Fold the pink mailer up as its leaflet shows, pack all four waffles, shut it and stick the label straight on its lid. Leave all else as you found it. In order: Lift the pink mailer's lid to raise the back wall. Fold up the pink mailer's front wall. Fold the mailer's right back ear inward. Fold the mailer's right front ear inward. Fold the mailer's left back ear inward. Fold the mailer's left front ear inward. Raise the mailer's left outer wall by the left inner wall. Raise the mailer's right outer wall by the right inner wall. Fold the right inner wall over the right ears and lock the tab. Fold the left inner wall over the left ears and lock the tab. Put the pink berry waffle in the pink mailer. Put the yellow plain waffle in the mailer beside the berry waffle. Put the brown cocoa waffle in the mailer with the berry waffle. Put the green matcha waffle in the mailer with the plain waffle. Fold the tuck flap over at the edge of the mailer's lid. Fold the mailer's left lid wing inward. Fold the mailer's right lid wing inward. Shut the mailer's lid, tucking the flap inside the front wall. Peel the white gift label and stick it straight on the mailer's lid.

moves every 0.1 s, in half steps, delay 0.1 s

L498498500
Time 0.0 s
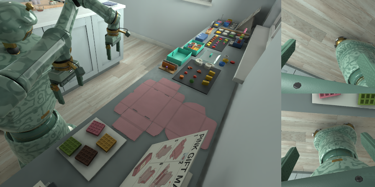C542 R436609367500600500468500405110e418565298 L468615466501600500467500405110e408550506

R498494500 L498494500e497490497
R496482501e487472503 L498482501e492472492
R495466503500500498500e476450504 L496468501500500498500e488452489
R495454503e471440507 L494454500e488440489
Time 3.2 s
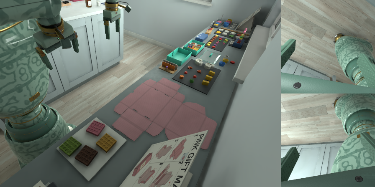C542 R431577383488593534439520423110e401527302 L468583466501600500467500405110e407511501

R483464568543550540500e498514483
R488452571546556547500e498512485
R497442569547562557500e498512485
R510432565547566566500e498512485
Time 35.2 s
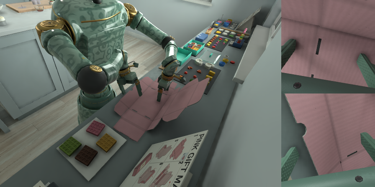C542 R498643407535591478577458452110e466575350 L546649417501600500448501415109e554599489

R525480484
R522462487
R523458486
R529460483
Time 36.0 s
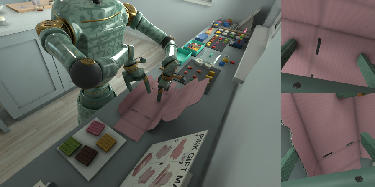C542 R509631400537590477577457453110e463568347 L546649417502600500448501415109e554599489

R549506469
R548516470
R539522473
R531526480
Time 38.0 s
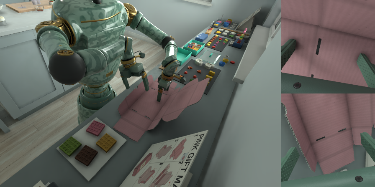C542 R504621393532593480579462451110e453559340 L546649417501600500448501415109e554599489

R510514450515500498460
R512520423522498496460
R514524408528496495460
R518528401531496492469
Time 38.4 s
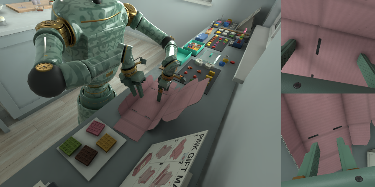C542 R505624381533594492579468447020e441566334 L546649417501600500448500415109e554599489

R524530404528498490500
R531534405526498488500
R537536410528498487500
R541540411526498486500
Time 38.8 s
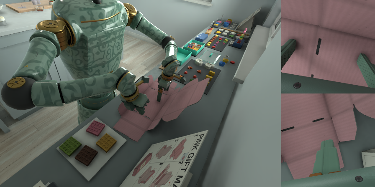C542 R511631361539591513578475443000e422575330 L546649417501600500448501415109e554599489

R546542415525500487500
R558542426521500489500
R569540443515500489500
R562528493508500494500
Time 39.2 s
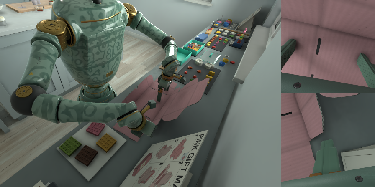C542 R521640344546584529577479439000e423583332 L546649417501600500448501415109e554599489

R542512540
R498508562496502496500
R456510565490506494500
R447494566481506497500
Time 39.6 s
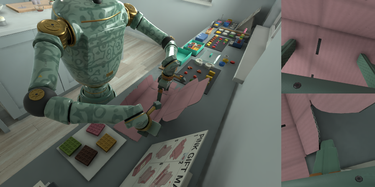C542 R527643349548582530576478438000e429587334 L546649417501600500448500415109e554599489

R460488579476504506500
R491474577472502510500
R507480573471502515500
R527490569473500516500
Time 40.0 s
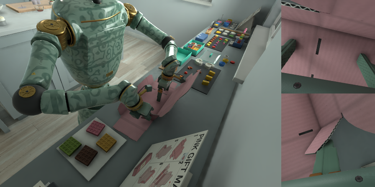C542 R518640363549586513573468440000e424584332 L546649417501600500447501415109e554599489

R542502564475500516500
R553514549480500514500
R549520532484500512500
R498504511494498513500
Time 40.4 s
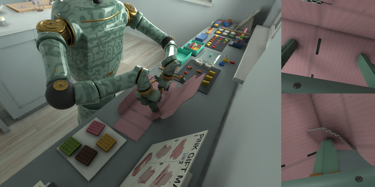C542 R528640376539592495576465446000e445582338 L546649417501600500447501415109e554599489

R439484497502498515500
R404488500507498519500
R397506505508496521500
R405512483508496521500
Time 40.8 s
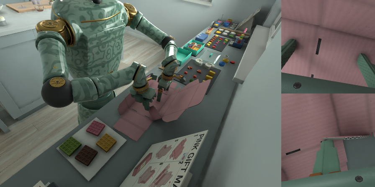C542 R517638377530595495580473447000e444578336 L546649417501600500447501415109e554599489

R413510453508498521500
R420508437508498521500
R420508440508498518500
R413508474505500512500
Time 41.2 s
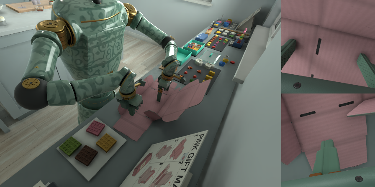C542 R497641368514599502585489448000e429577332 L546649417501600500447500415109e554599489

R409508516502500507500
R409508540499500504500
R419508549497500503500
R465506557
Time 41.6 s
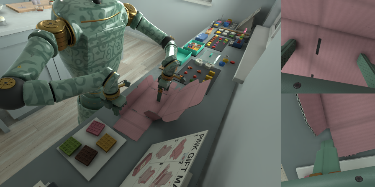C542 R478642371510599503585493447000e414576330 L546649417501600500447501415109e554599489

R516506560e562504502
R556508531
R572508494504500498500
R573494481505500497500
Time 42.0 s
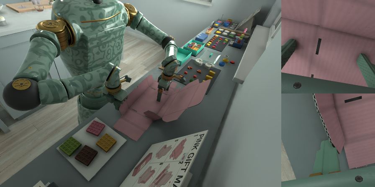C542 R482643379510600502585493448000e422577331 L546649417501600500447501415109e554599489

R569484491507500498500
R570482511507498498500
R564482527508498497500
R551490545508500499500
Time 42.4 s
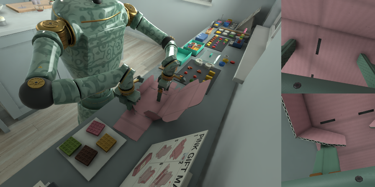C542 R497641379511599507585495448000e432577332 L546649417501600500447501415109e554599489

R538498560507500501500
R515510567506500500500
R502512558506500500500
R514494505503500497500
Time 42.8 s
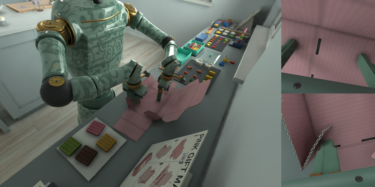C542 R502641392511599512585497448000e443578336 L546649417501600500447501415109e554599489

R533470457500500494500
R531444471496502486500
R515430516494502479500
R479456551496500478500
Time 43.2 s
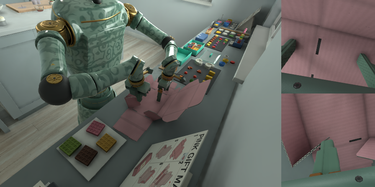C542 R507633389518598511584490447000e444575336 L546649417501600500447501415109e554599489

R449492561496496480500
R441510557498496485500
R453512544498496490500
R473508524500498494500
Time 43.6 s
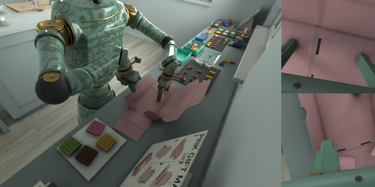C542 R498630400531595509583477449000e442574335 L546649417501600500447501415109e554599489

R491504508
R500502500500500500500
hold
R501502501500500500540
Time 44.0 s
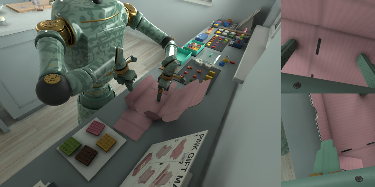C542 R496631402533594508583475449000e442575335 L546649417501600500447501415109e554599489

R499506504500500500540
R499514507499502501540
R507528507499502501515
R514542505
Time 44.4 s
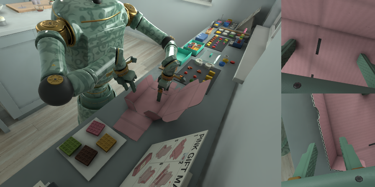C542 R496633404533594508582475449045e443576336 L546649417501600500447501415109e554599489

R517550502
R517548502
R511528502
R504510501
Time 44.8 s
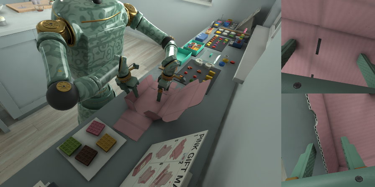C542 R499642404532594508582476449045e445583338 L546649417501600500447501415109e554599489

hold
hold
R500500500500500500460
R500500500500500500460
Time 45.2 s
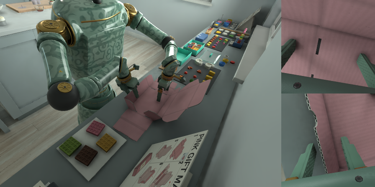C542 R499643404533594508582476449045e445584338 L546649417501600500447501415109e554599489

R501500499500500500460
hold
R496504502 L497516503
R501500499 L499496501
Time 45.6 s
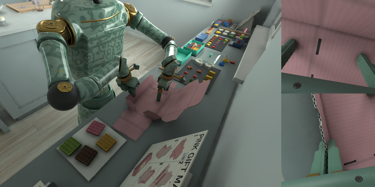C542 R500642404534594507582474449003e445584338 L546649417501600500447501415109e554599489

R508498494 L499476501
R508496494 L499474501
R504498498 L499486501
R512500495501504499500 L507498495500502500500
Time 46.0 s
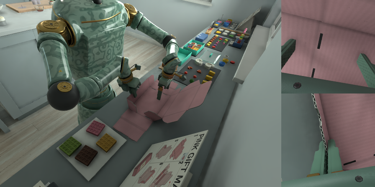C542 R501642403533594508582476449003e445583338 L545646417500600500447500415109e555597489

R525502490501508499500 L516500488500506500500
R530500487500510500500 L523500480500508500500
R529500488500508500500 L528500477499508501500
R518504492 L527500478499506501500
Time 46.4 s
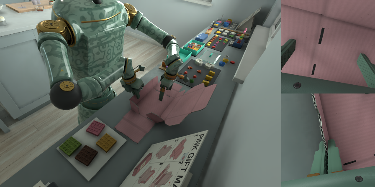C542 R505642401533594506580476445003e447583339 L548646414500600500444500417109e555597487

R505508497 L519500485500506500500
L509500492
hold
hold
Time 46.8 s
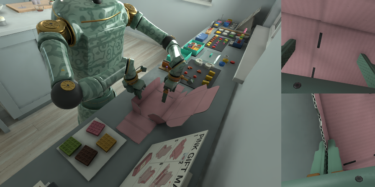C542 R508642400533594505579475444003e448583339 L553646411500600500440500420109e554596483

L500500500
hold
hold
L503476503497500500460
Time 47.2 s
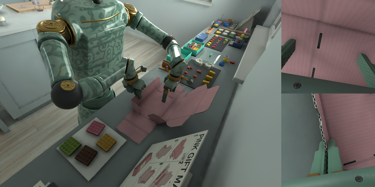C542 R508642400533594505579475444003e448583339 L553646411500600500440500420109e554596484

L512456511493498502460
L533464532478496504460e514506571
L553484555462496509460e506534617
L568498562455496511460
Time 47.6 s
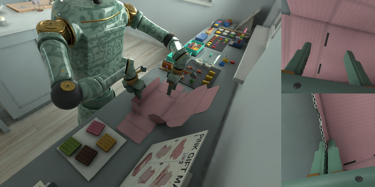C542 R508642400533594506579475444003e448583339 L557639416498599488442489419045e556595490

L576500553454494510469
R499506501501502501500 L587506529454492510500
L598508504457492510500
L601512480468494506500
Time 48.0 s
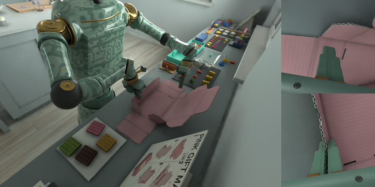C542 R508642400534594506579475443003e447583339 L575640424491589456447458426000e554603514

L586514464479496503500
L535508448
L481504449497498500500
R500506500500500500500 L441506482500496494500
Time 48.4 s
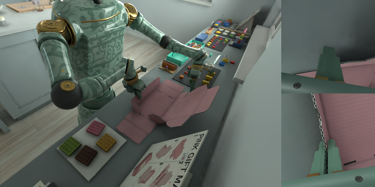C542 R508642400533594506578476443003e447583339 L587642416489582444450447431000e553605508

L422510519499494489500
L415498526505494483500
L421480508514494478500
L428474482520498478500e508496473
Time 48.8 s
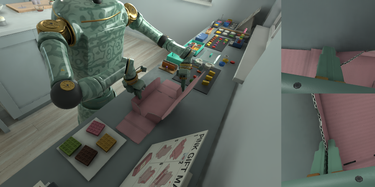C542 R508642400534594505578475443003e447583339 L572641419501584445448453428000e550608516

L437478463523500477500
L449490449524500479500
L461500439523500483500
L476514433520500486500
